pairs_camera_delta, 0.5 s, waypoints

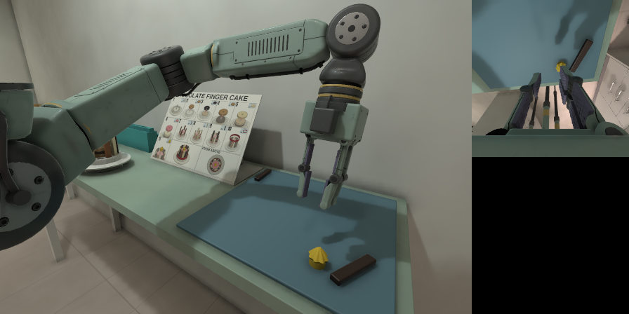R 138 59 373, -16 97 18, 72 24 -65, 34. Base. Camera 295, 2 -95 -32

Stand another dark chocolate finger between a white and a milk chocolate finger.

position x=+72 y=+88 z=-25 rotation rx=-0.9 ry=+17.2 rz=+6.0 | base forward=+0 left=+0 turn_left=+0.0
